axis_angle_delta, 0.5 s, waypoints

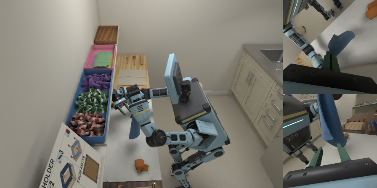R 554 -72 216, -59 75 -29, 79 61 -1, 47. L 477 68 407, -15 -40 -91, 75 55 -36, 3. Base. Camera 520 1128 1348, -5 -78 -62, -100 5 2

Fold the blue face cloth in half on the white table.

right position: 0.0 2.6 0.6; rotation: 0.16 0.09 0.98 6.8; gripper: 5.0
left position: 0.0 0.0 0.0; rotation: -0.80 -0.21 -0.57 0.1; gripper: 0.5
base: 0.0 0.0 0.0
